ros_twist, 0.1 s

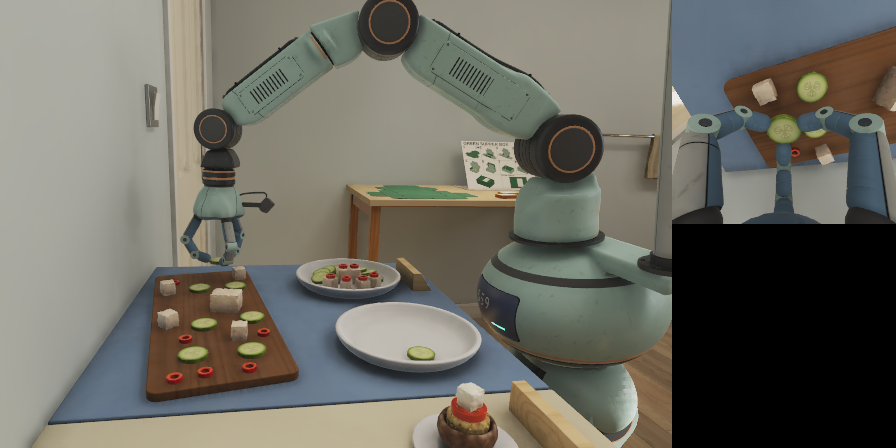R 591 -105 50, 1 1 -100, 60 80 2, 33, tips 0 -25 132, 21 12 132, -21 12 132. Base. Camera 525 780 309, -17 -96 -20, -98 17 3

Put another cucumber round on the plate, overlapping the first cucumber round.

twist: {linear: {x: -0.157, y: 0.150, z: 0.012}, angular: {x: 0.11, y: -0.07, z: -0.18}}
gripper: {position: 0.018}
thumb: {thumb_x: 0.000, thumb_y: 0.000, thumb_z: 0.000}
index: {index_x: 0.000, index_y: 0.000, index_z: 0.000}
middle: {middle_x: 0.000, middle_y: 0.000, middle_z: 0.000}
cmd_vel: {linear: {x: 0.000, y: 0.000}, angular: {z: 0.00}}
